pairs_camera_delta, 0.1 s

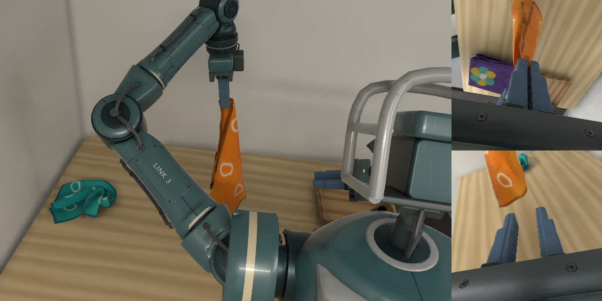R 227 72 1057, -93 3 35, 28 -53 80, 22. L -2 -109 957, 5 83 56, 7 -56 82, 2. Base. Camera 1675, 8 -82 -57

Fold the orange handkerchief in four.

R: position x=+0 y=+0 z=+0 | L: position x=+0 y=+0 z=+0 grip=-2
